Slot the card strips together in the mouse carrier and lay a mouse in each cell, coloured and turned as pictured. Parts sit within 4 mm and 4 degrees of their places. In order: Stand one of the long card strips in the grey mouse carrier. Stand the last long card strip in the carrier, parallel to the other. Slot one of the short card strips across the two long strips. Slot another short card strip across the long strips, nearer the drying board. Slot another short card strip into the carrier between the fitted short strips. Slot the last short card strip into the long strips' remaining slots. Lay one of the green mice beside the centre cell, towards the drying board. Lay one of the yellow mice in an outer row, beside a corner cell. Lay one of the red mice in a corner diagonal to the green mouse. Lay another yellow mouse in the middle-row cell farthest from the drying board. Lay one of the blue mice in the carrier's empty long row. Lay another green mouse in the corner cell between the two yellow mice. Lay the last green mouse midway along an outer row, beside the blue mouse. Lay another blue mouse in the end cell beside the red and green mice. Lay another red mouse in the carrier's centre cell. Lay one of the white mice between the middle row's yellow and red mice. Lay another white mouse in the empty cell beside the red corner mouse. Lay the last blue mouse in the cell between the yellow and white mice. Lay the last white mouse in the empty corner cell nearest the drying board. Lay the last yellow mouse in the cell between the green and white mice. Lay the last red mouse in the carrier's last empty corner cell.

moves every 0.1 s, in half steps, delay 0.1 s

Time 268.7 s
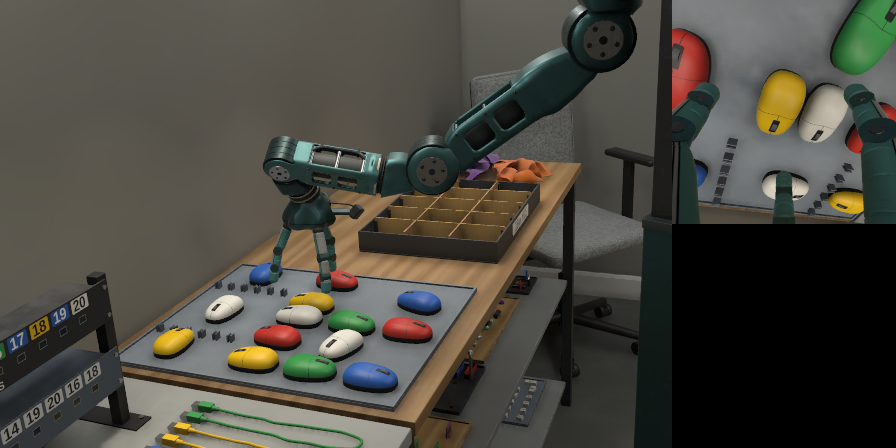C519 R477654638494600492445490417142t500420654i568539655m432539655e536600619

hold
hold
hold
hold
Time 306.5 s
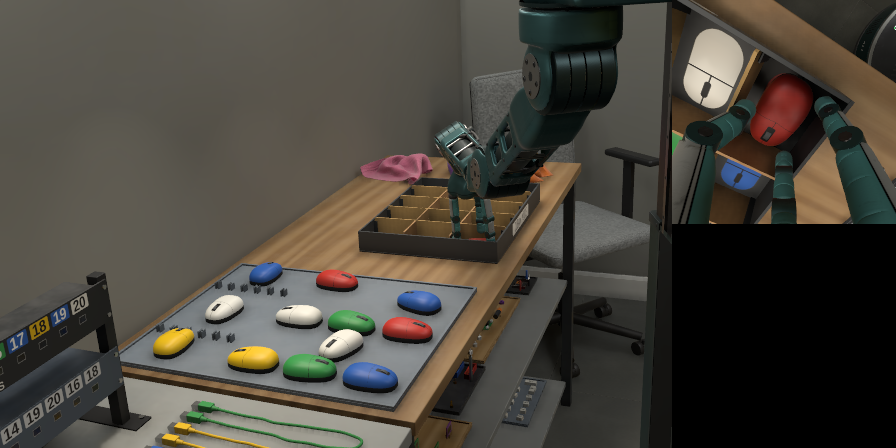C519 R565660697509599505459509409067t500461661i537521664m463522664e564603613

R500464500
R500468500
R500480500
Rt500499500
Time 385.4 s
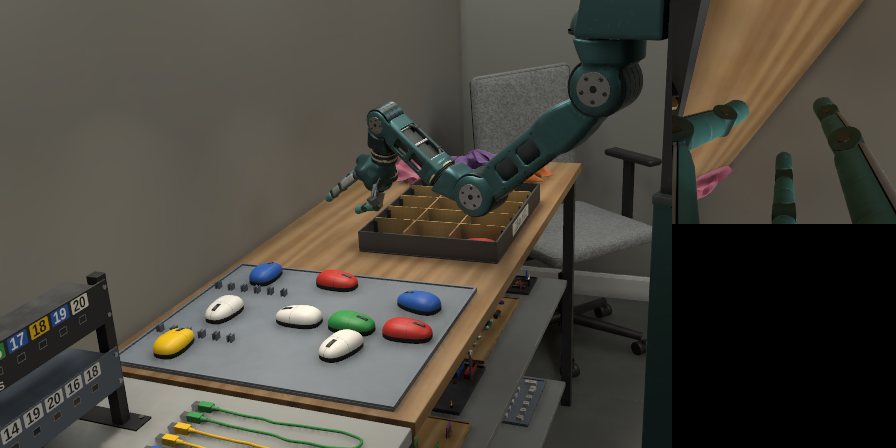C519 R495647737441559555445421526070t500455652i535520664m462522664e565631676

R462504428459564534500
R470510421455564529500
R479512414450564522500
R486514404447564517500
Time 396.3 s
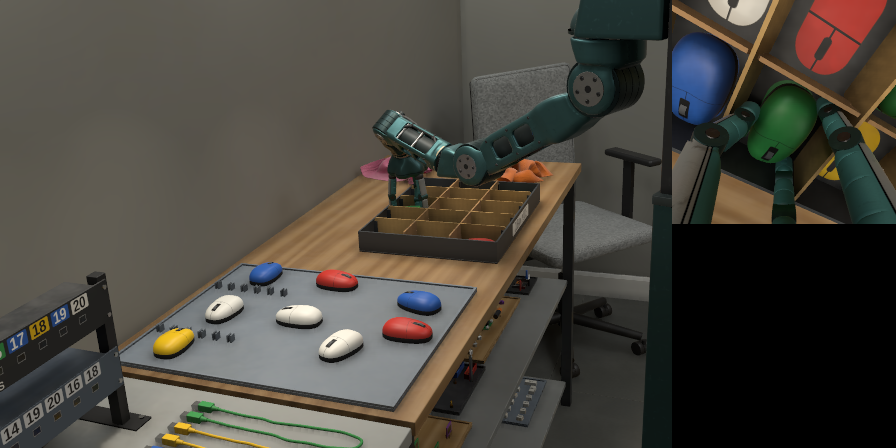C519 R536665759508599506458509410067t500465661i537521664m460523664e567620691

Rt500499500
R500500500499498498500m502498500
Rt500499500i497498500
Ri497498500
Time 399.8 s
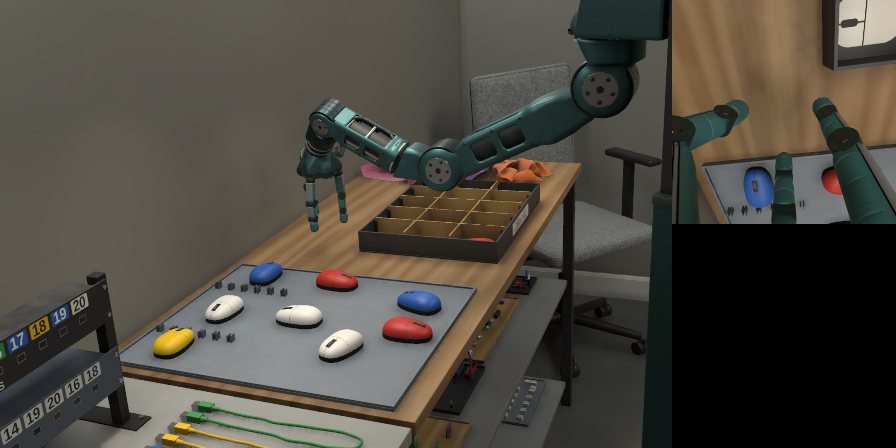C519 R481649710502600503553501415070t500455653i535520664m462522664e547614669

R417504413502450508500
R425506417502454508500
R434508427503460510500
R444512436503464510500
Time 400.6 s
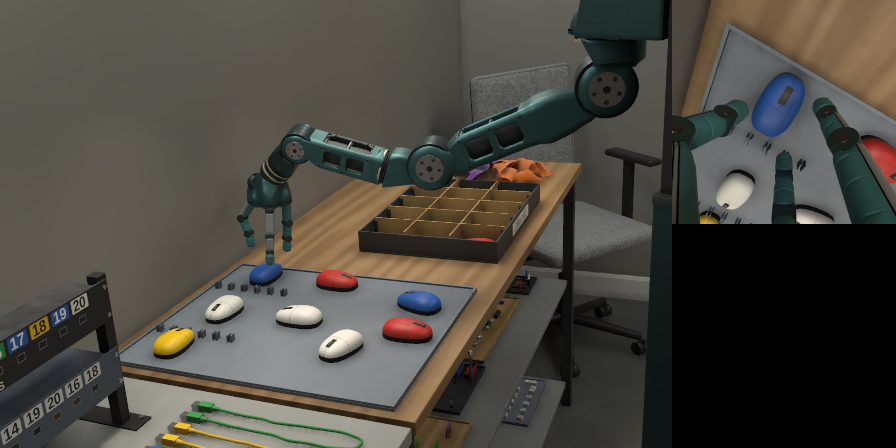C519 R454655680490599505590511457070t500455653i535520664m462522664e539609655

R500522500
hold
hold
hold
R500508500501498502500
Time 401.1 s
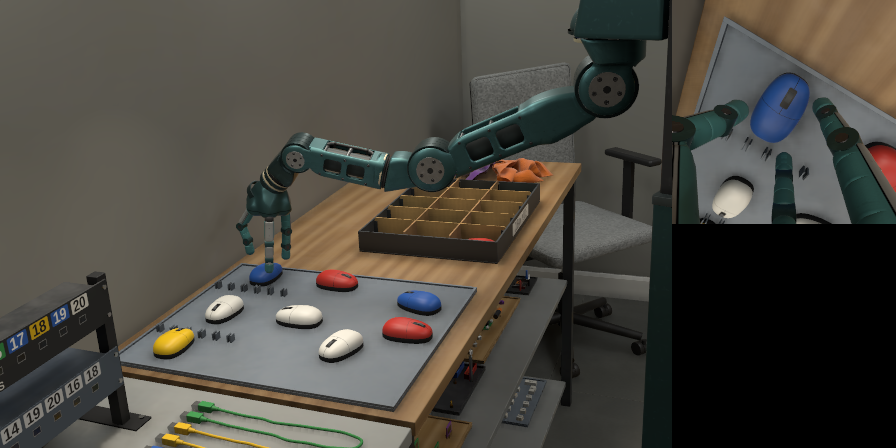C519 R454658680490599505590511457070t500455653i535520664m462522664e539609655

R500516500501496502500
R501524502
R501528502
R500528500
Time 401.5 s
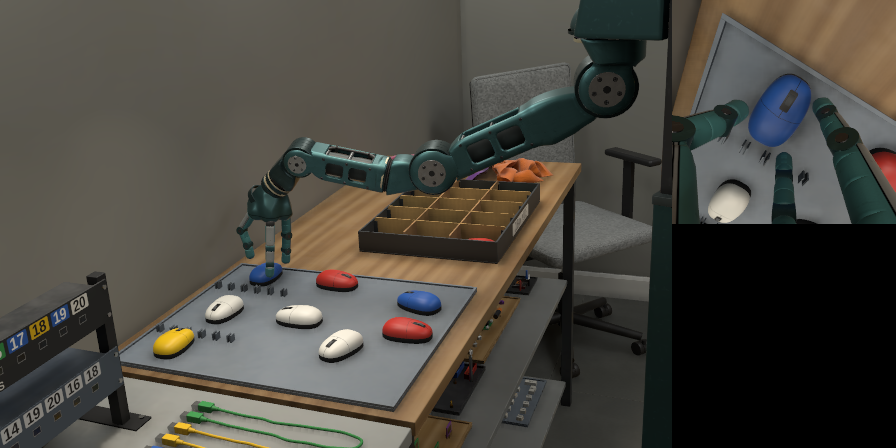C519 R454661680489599505590512459070t500455653i535520664m462522664e540611655

R502520499
R511512494496500495500
R518506492494500489500
R522502491494500487500
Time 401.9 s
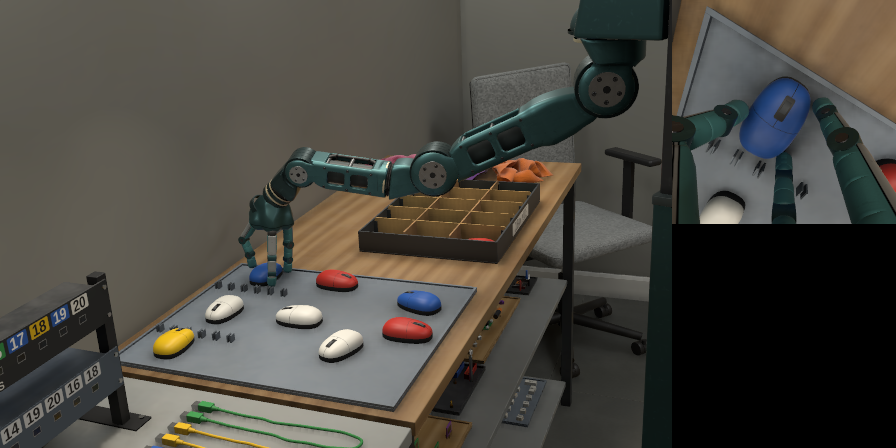C519 R455666680490599504590511459070t500455653i535520664m462522664e541612655

R524502488494500487500t500501499
R525504488493500485500t500503499
R525508488493500485500t500506498
R525510488493500485500t500508499
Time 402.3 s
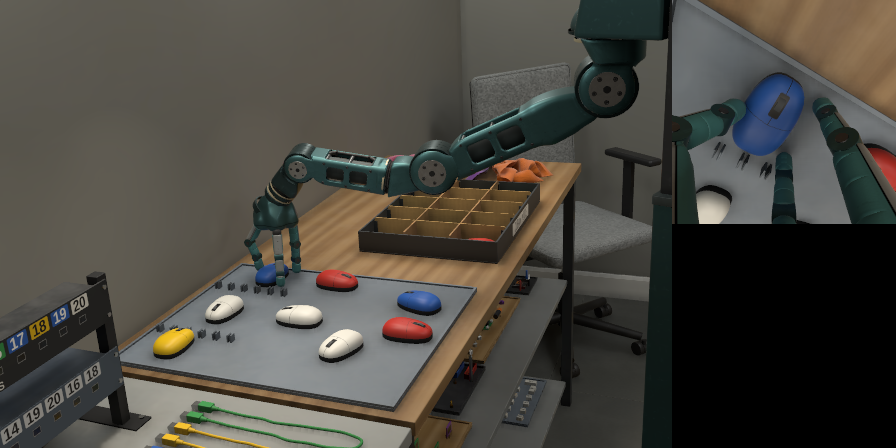C519 R459666678499600500591501458072t500453652i535520664m462522664e540611655

R525510488493500483500t500510499
R520510491t500511500
Rt500511501
Rt500507502
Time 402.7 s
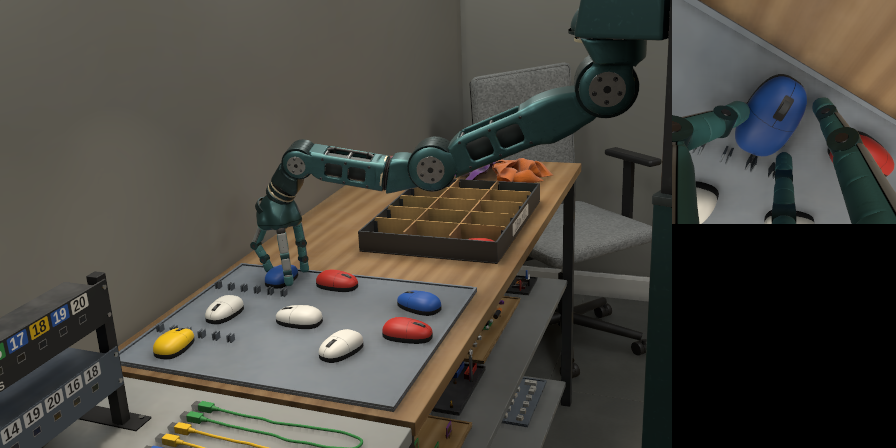C519 R463665676506600496591493458068t500458652i535520664m462522664e540610655

Rt500503502
Rt500513500
Rt500508503
Rt500508503
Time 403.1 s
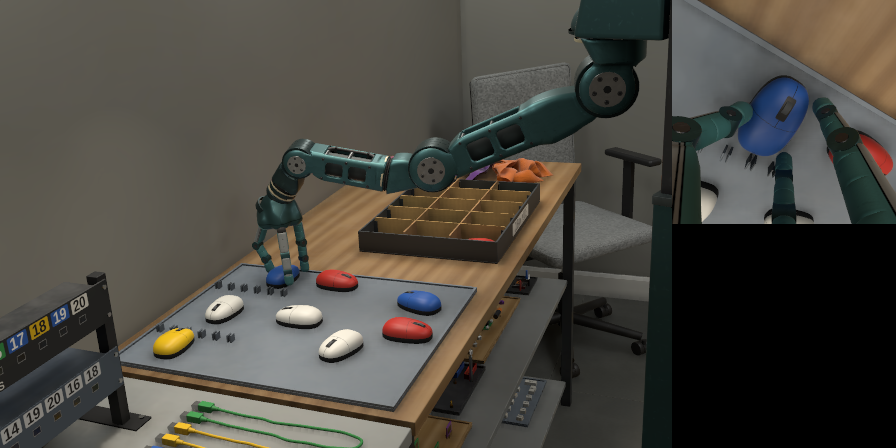C519 R463665676506600497591494459067t500460654i535520664m462522664e540610655

Rt500509502
Rt500509502
R503510497t500509502
Rt500512500
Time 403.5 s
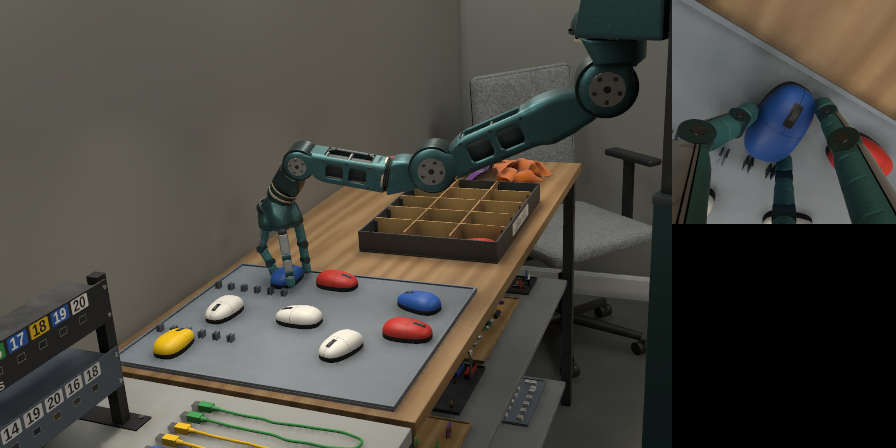C519 R464666676507600496591492459065t500465658i536521664m460523664e540610655

Rt500513499i498499500m502499500
Ri497499500m503499500
Ri496498500m504498500
Ri495498500m505498500
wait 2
R505502496t500509498
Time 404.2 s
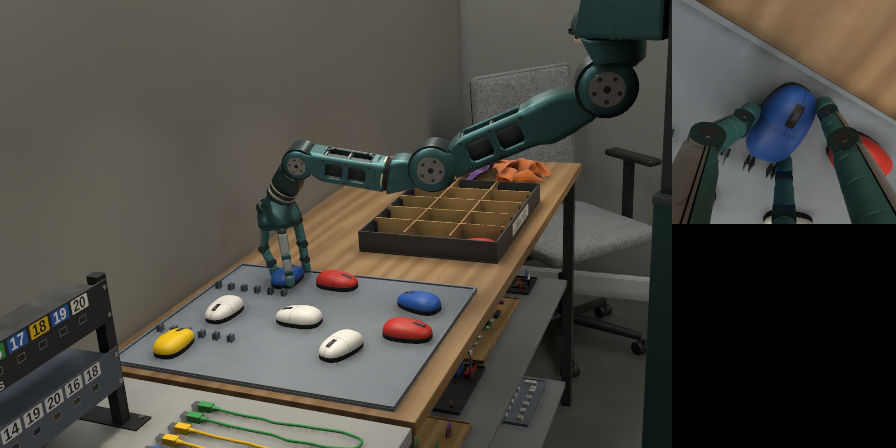C519 R464666676507600496591492459065t500466660i537521664m460523664e540610655

R505494496
R504478499
R500462500t500508499
R500458500m507496500
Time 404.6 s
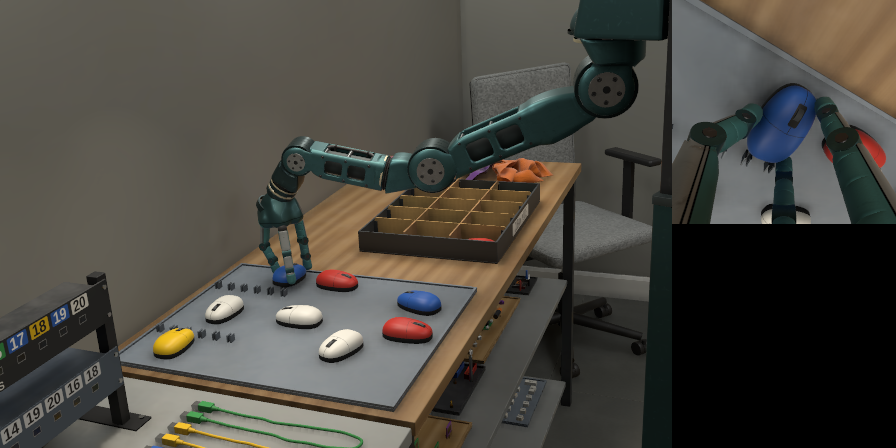C519 R464663675508600496591491459065t500468659i536521664m459524663e540610655

R500462500
R500476500
hold
hold
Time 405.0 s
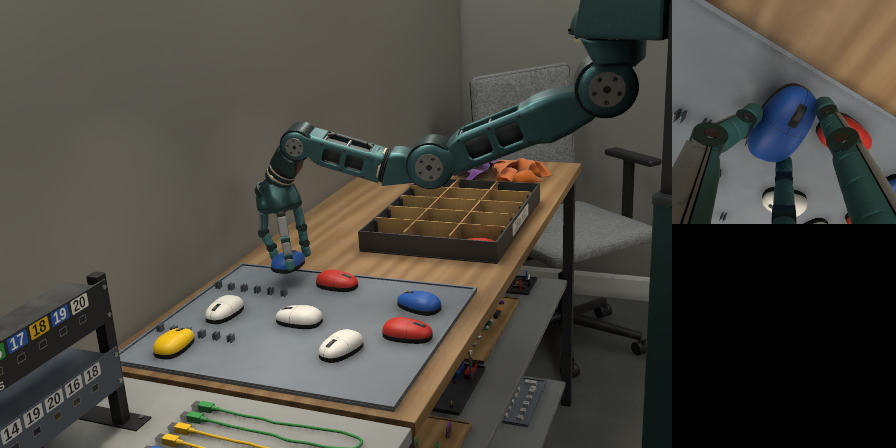C519 R464656675508600496591491459064t500468660i536521664m459524663e539608655

hold
R500522500
R500542500
R500544500
R500532500
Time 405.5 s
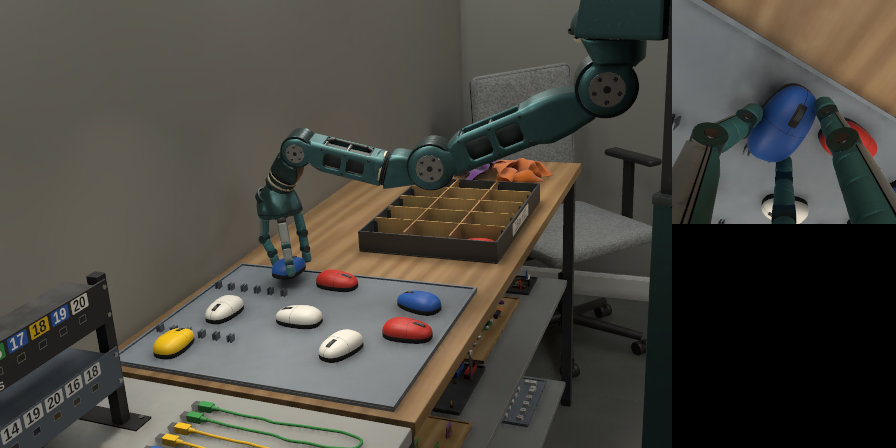C519 R464661675508600496591491459064t500468660i536521664m459524663e539609655

R500522500
R500512500
R503510501
Rt500508499
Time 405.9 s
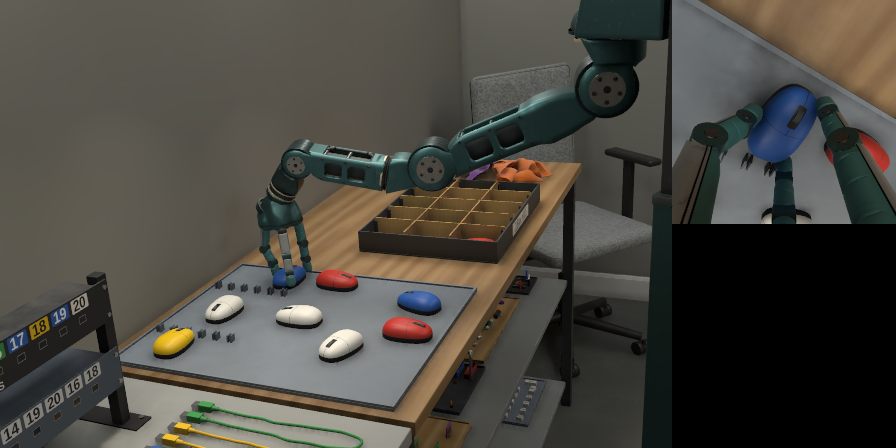C519 R464665675508600496591491459065t500468660i537521664m459524663e539609655

R501510502
hold
Rt500508498i494497500
Rt500509498
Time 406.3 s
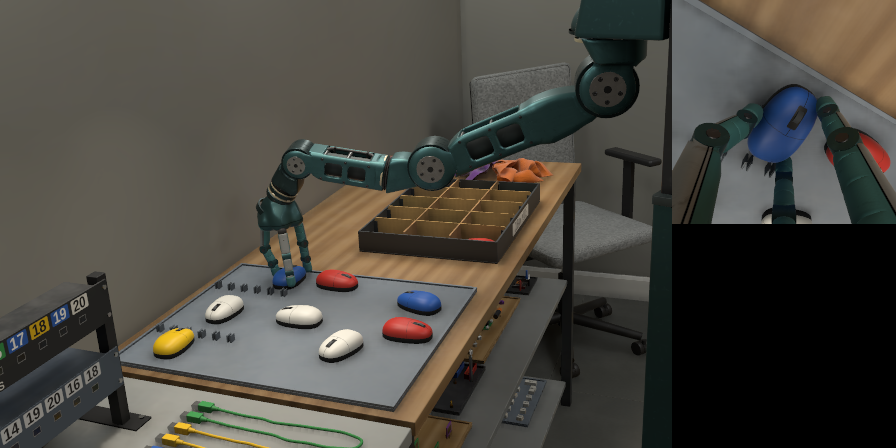C519 R464665675508600496591491459065t500469660i537522664m458524663e539609655

Rt500497499i494497500
Ri494497500
Rt500497499
Rt500497499
R500508500t500497499
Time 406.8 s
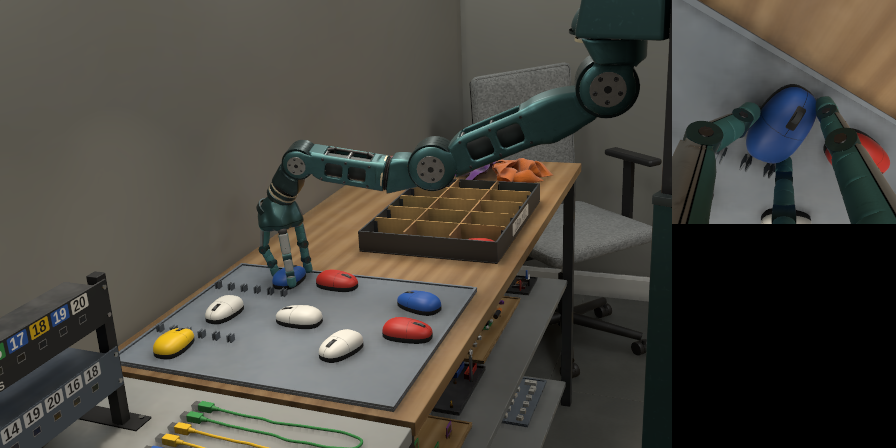C519 R464666675508600496591491459067t500465659i537521664m459524663e539609655

Rt500497499
Rt500496499m507497500
hold
hold
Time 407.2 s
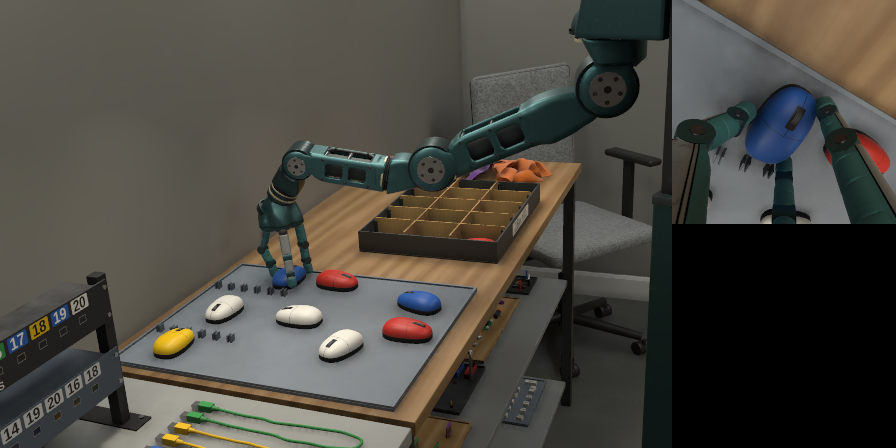C519 R464666675508600496591491459069t500461658i537521664m459523663e540609655

hold
R501502497500502500500t500483499
R506498494500504500500
R504502494500504500500t500485499m504497500
R502504499t500494499
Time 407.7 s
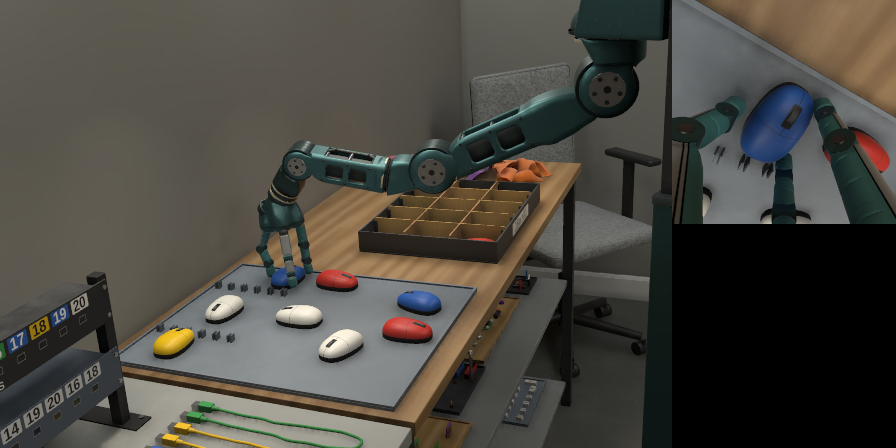C519 R465666674508600496590491457073t500445657i533519664m464521663e540612654

R500506500
R500504500
Rt500504499
Rt500508498
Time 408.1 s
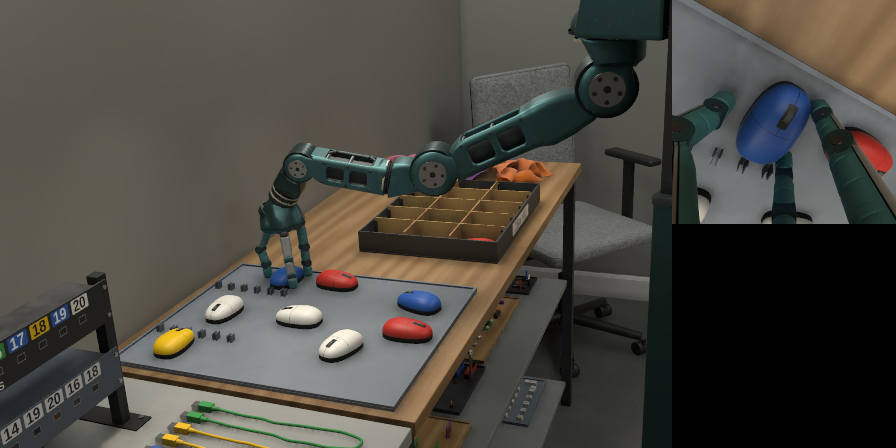C519 R465667674508600496590491457074t500442656i532518664m465520663e540611654

Rt500508498
Rt500507498
Rt500517498
Rt500511502
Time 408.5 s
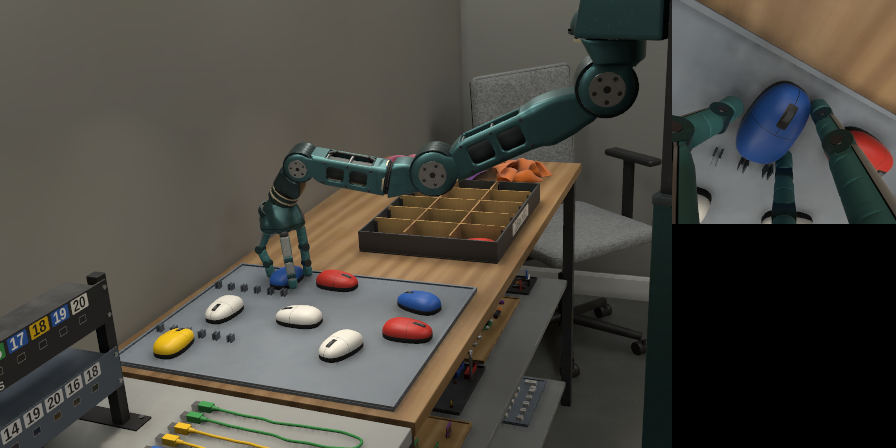C519 R465667674508600496590491457067t500452654i532518664m465520663e540611654

Rt500507504
Rt500508503
Rt500508503
R502504499499500498500t500510502m502499500
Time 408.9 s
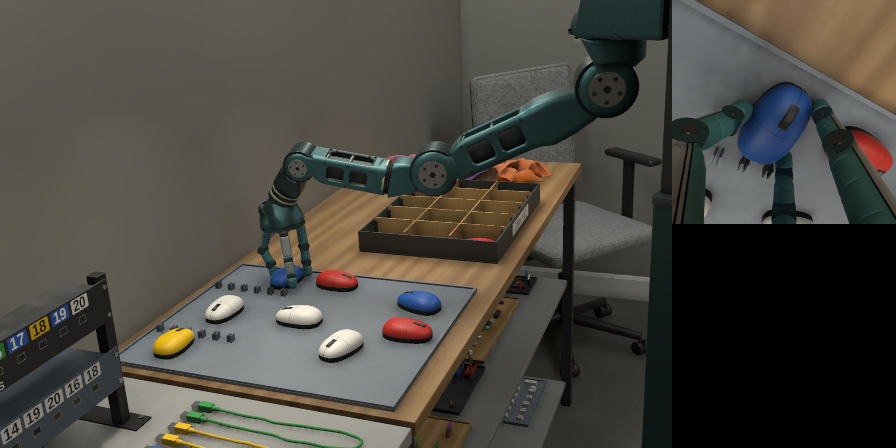C519 R465666674508600496590491457063t500459657i532519664m464521664e540611654

Rt500512501i498499500
Ri497499500m503499500
Ri496498500m505498500
hold
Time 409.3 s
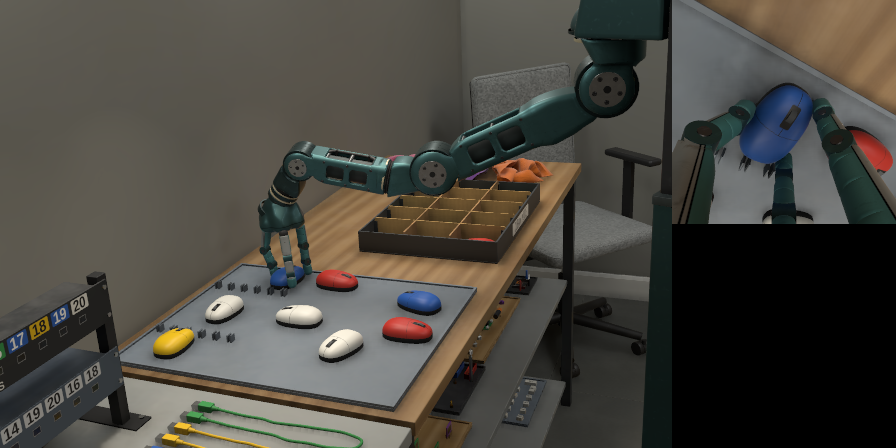C519 R465666674508600496590491456063t500461660i533519664m463521664e540611654

hold
R504500499
R504490499
R502476499
R500462500
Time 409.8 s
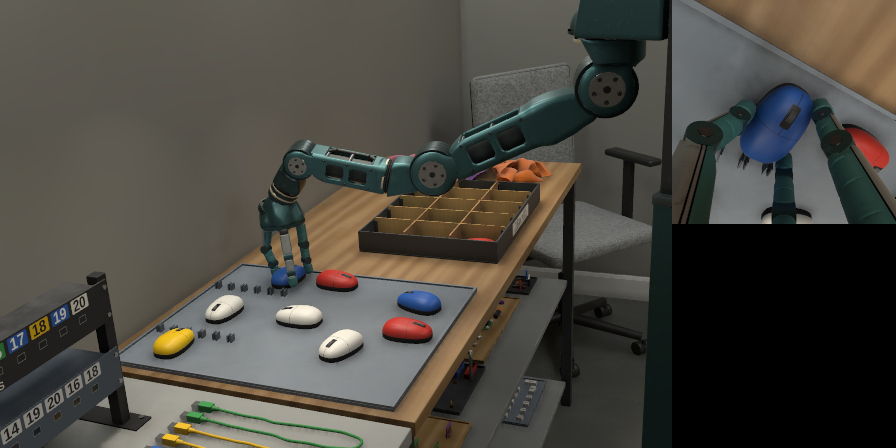C519 R465665674509600496590490457063t500461661i533519664m463521664e540611654

R500456500
R500460500
R500476500
R500492500
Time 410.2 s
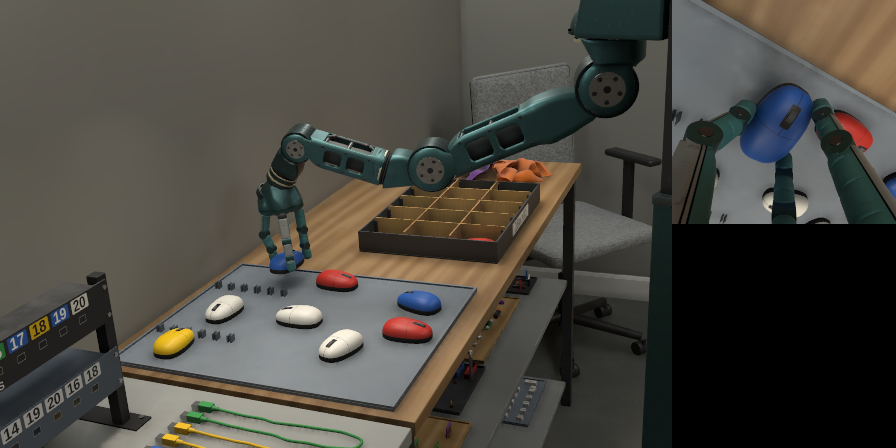C519 R465656674509600496590490457063t500461661i533519664m463521664e539609654

hold
hold
R502488499
R502478499
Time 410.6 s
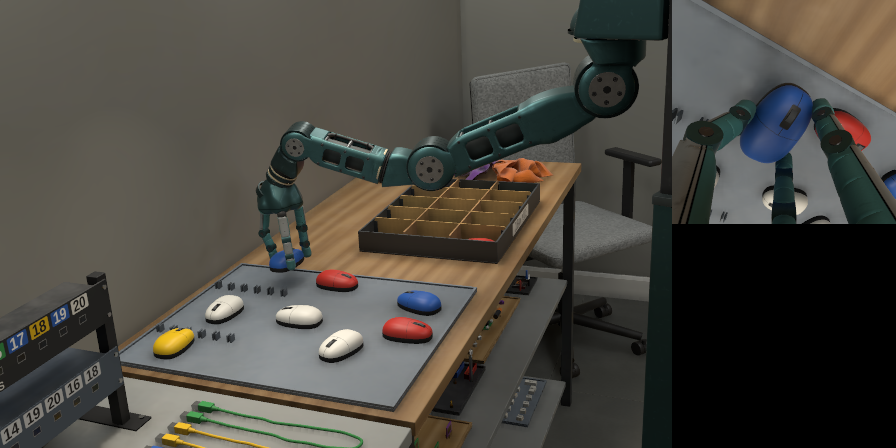C519 R465656674509600495590490457063t500461661i533519664m463521664e539609654

R500482500
hold
hold
hold
R500498500
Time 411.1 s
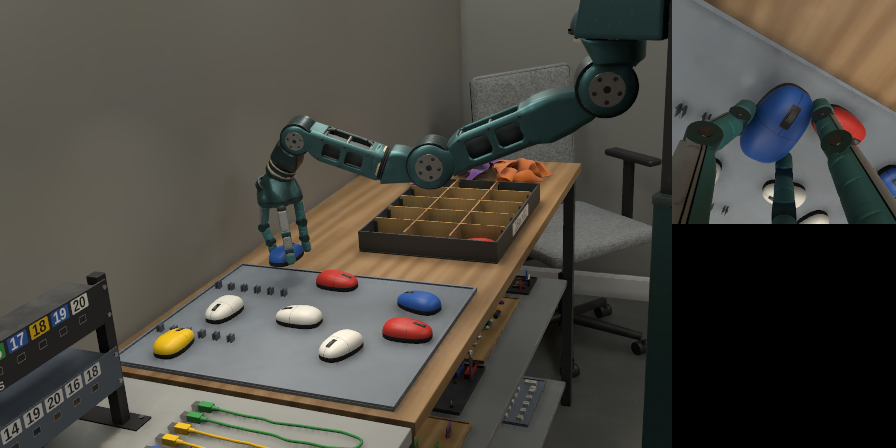C519 R465653674509600495590490457063t500461661i533519664m463521664e539608655

R500490500e500492500
R500480500e500482500
R500472500e500472500
R502464499e500466500
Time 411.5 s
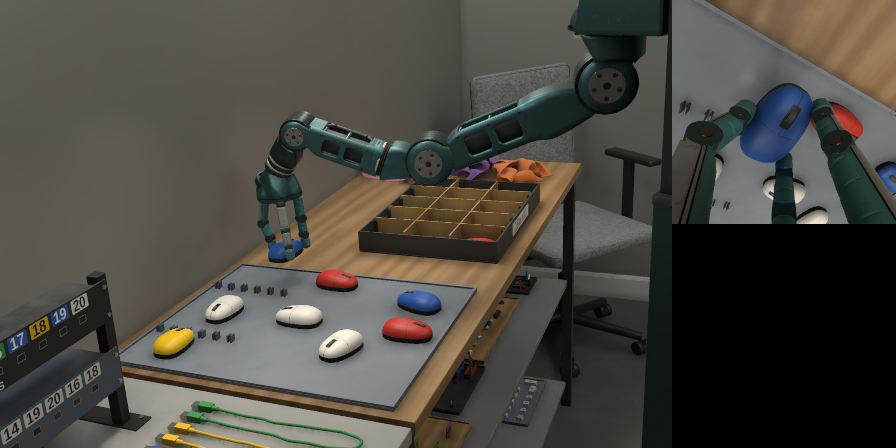C519 R465650674509600495590490457063t500461661i533519664m463521664e539606655

R502454499e500460500
R500450500e500456500
R500454500e500458500
R500458500e500460500
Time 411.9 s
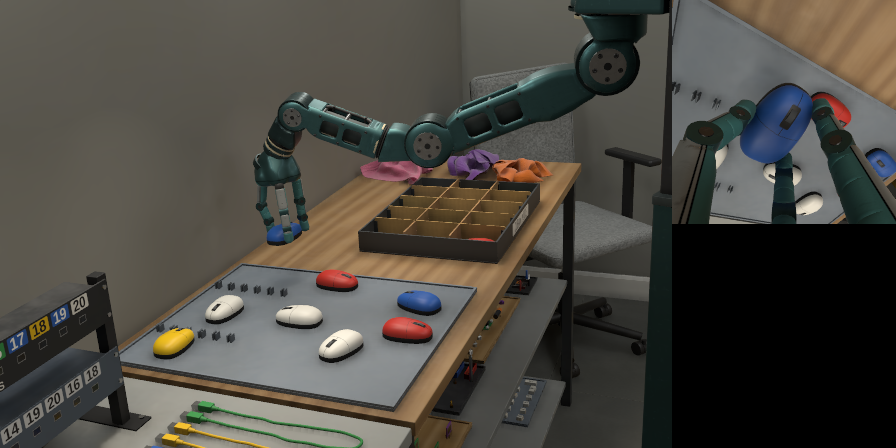C519 R465640674509600495590490457063t500461661i533519664m463521664e539598655

R500462500e500462500
R500464500e500462500
R500462500e500460500
R500458500e500460500
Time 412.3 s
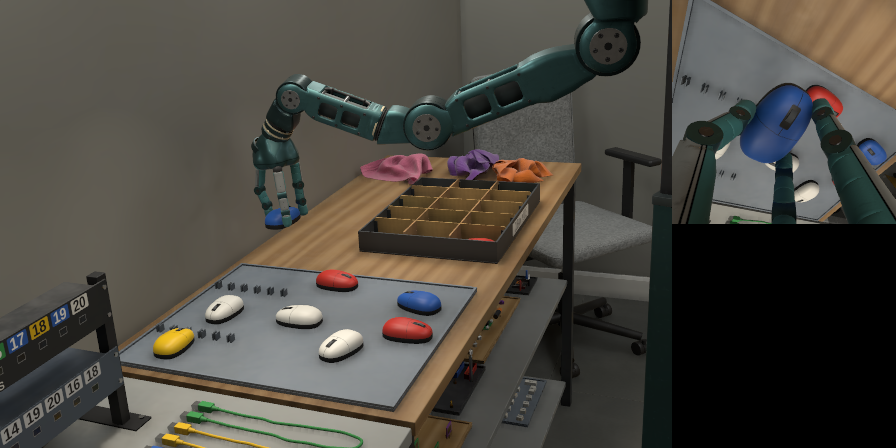C519 R465632674509600495590490457063t500461661i533519664m463521664e539589655

R500462500e500462500
R500462500e500462500
R500462500e500462500
R500462500e500462500
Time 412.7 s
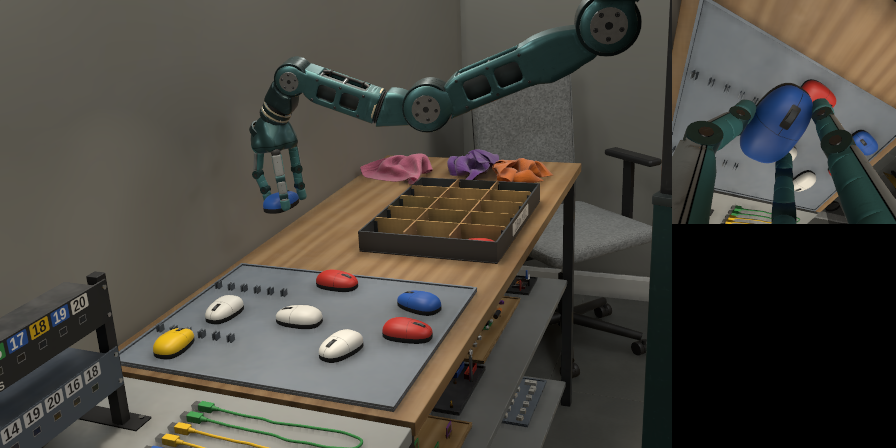C519 R465622674509600495590490457063t500461661i533519664m463521664e538578655

R502462499e502462499
R502460499e502460499
R500458500e500458500
R500458500e500458500
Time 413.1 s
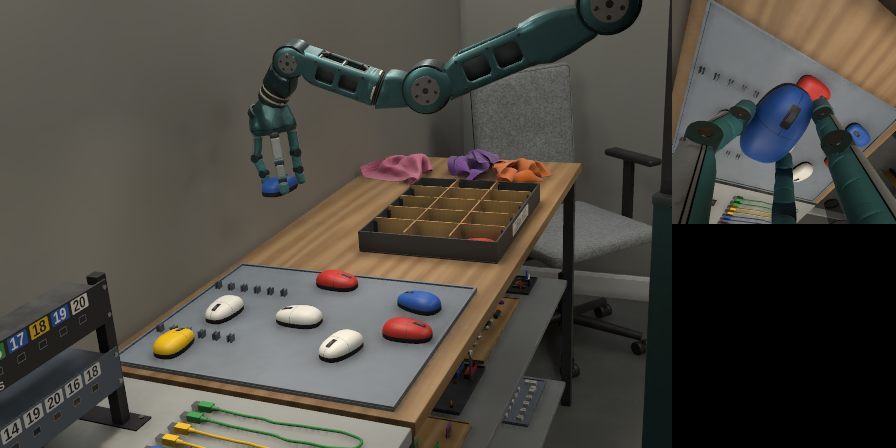C519 R465615674509600495590490457063t500461661i533519664m463521664e539572655

R500456500e500458500
R500458500e500458500
R500458500e500458500
R500458500e500458500
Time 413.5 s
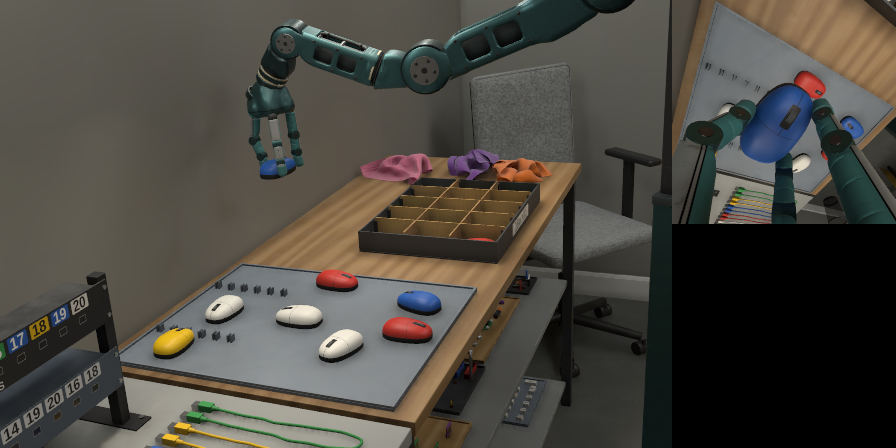C519 R465605674509600495590490457063t500461661i533519664m463521664e539563655

R501460502e500460500
R501460502e500460500
R500462500e500462500
R500470500e502466499
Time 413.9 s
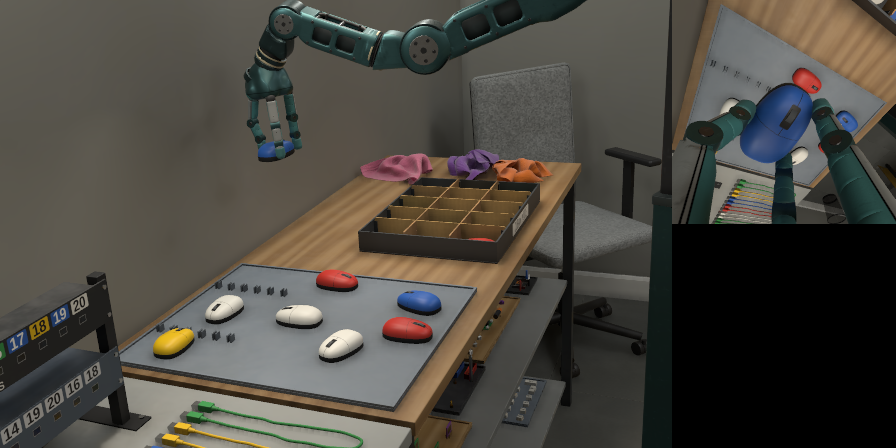C519 R465597674509600495590490457063t500461661i533519664m463521664e539554655

R500482500e502474499
R502492499e502488499
hold
hold
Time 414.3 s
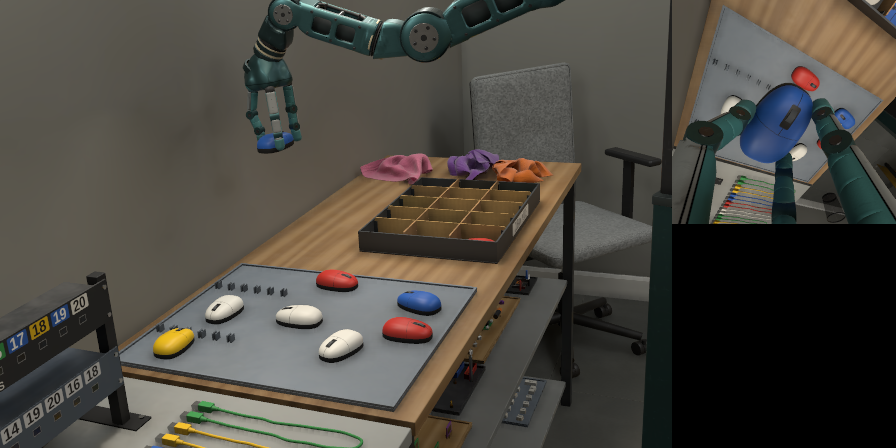C519 R465593674509600495590490457063t500461661i533519664m463521664e539548655

R505504503502512499500
R511510507502524499500
R518520511502538499500
R526526517504552499500
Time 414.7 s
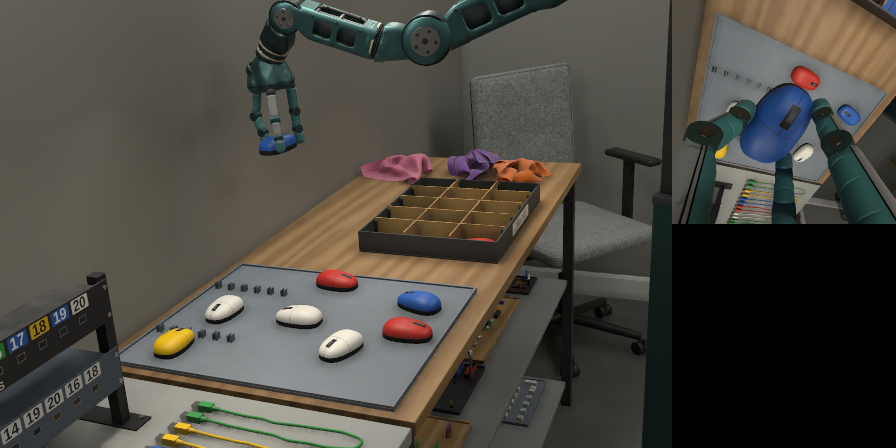C519 R468596676508600495581490442063t500461661i533519664m463521664e540551654

R533534519505564496500
R541542523505576496500
R543546524506580498500
R546548525508582498500
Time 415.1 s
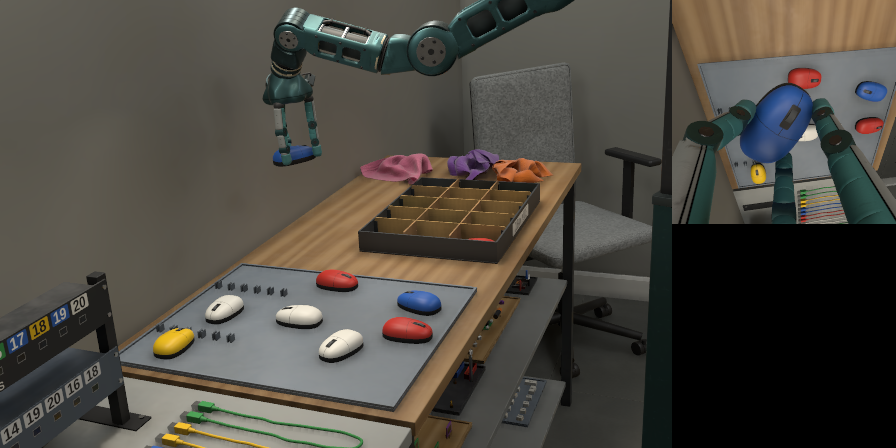C519 R475604680508600494546491411063t500461661i533519664m463521664e542554653

R548546524507582496500
R550548524506582498500
R550548526506582498500
R550550526506580498500
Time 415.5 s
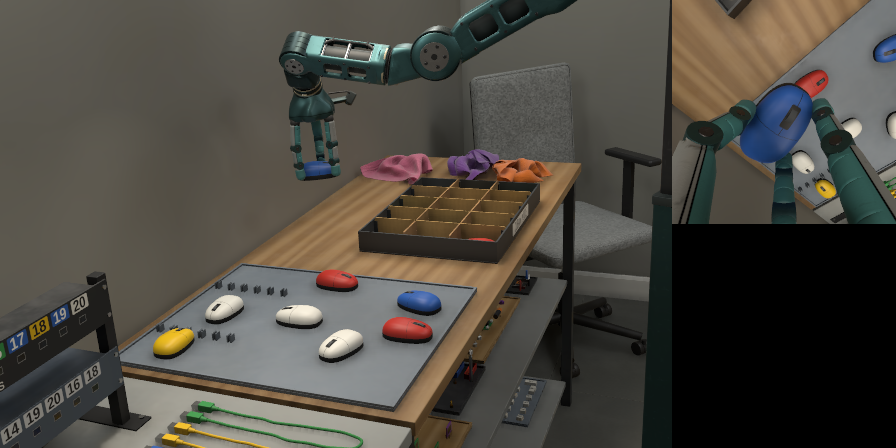C519 R485614685506600495485495401063t500461661i533519664m463521664e543557654

R552548525504580499500
R554548525504582499500
R553548527504582501500
R553548527503582501500
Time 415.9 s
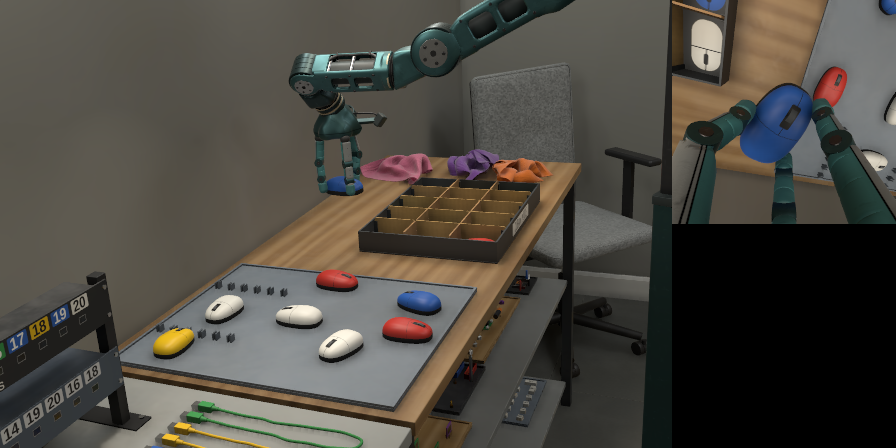C519 R497625690503600495431499428063t500461661i533519664m463521664e544556659

R553546527503582501500
R551544528503580503500
R550542526503580503500
R550542526501582502500
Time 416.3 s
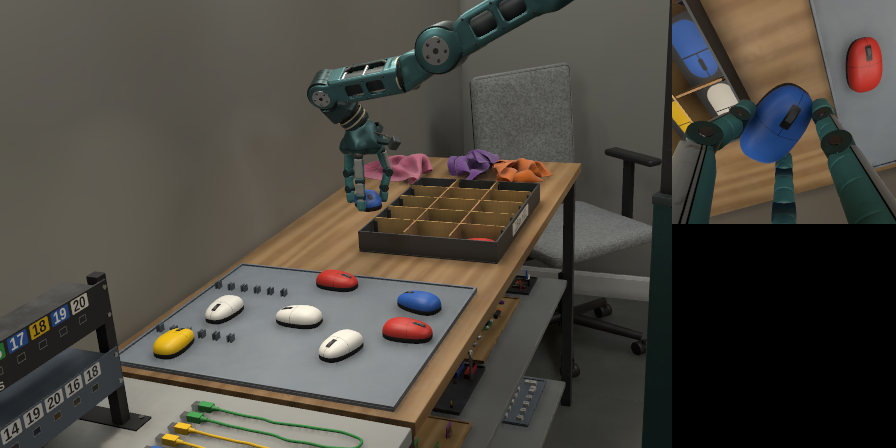C519 R508636696499600496402498481063t500461661i533519664m463521664e547556667

R548538524501582502500
R546536525500582500500
R546534525499582498500
R544526526497582499500
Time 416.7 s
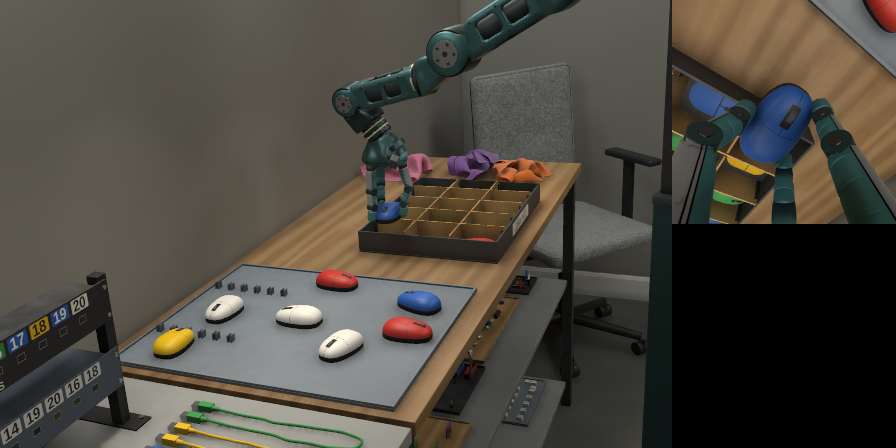C519 R518644702497600498409498542063t500461661i533519664m463521664e554559676

R543524524497580497500
R543522522496580495500
R543518522496582495500
R545516521496582495500
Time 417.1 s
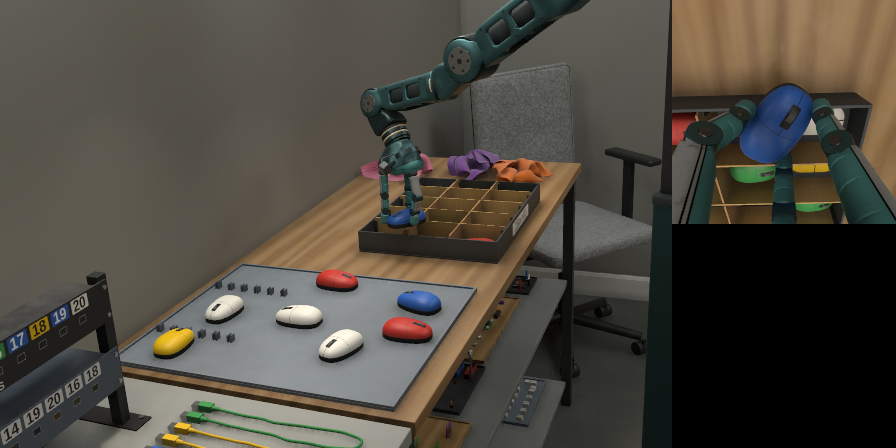C519 R528650706498600498450501587063t500461661i533519664m463521664e563564682

R546510519494580496500
R545506517495578497500
R541502516497570499500
R535500512497558499500
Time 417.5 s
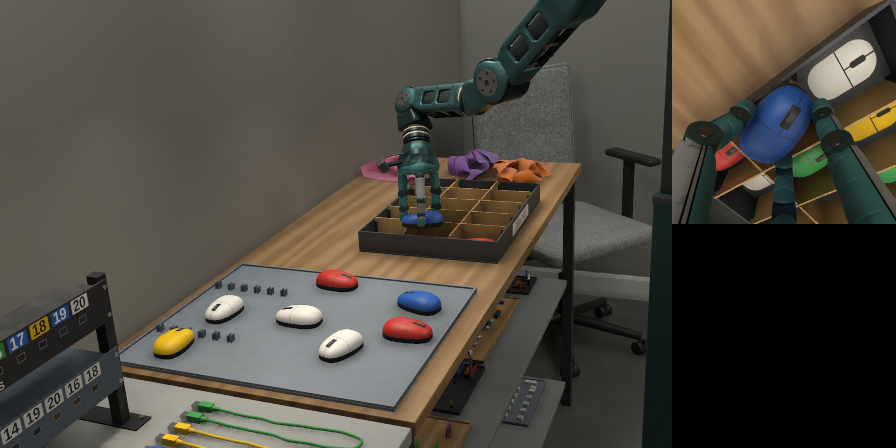C519 R538652711499600495508505600063t500461661i533519664m463521664e578576682

R526498508497544499500
R518498505500530500500
R509500501500516500500
hold
